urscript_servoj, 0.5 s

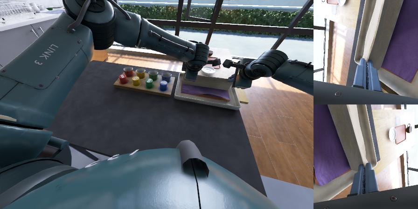R joints 85 48 -85 98 52 -65 -33, 622 -228 866, 68 0 -73, 73 0 68, 2. L joints 110 2 -120 77 70 -57 -3, 623 -27 866, 68 -1 -73, -73 1 -68, 2. Torso joints 253. Base. Head 14 49. Camera 105 19 1178, 64 16 -75, 25 -97 0
servoj([1.4883, 0.8356, -1.4892, 1.7112, 0.9112, -1.1390, -0.5696]) # right
rq_move(250) # right
servoj([1.9149, 0.0311, -2.0938, 1.3516, 1.2296, -0.9888, -0.0515]) # left
rq_move(250) # left
set_torso([0.253])
set_base([0.000, 0.000, 0.0000])
set_head([0.2503, 0.8498])

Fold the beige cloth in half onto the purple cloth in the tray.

servoj([1.4552, 0.9028, -1.5409, 1.8506, 0.8033, -1.1195, -0.4473]) # right
rq_move(255) # right
servoj([1.9255, 0.0366, -2.1442, 1.5021, 1.1142, -0.9974, 0.1459]) # left
rq_move(252) # left
set_torso([0.252])
set_head([0.2525, 0.8491])
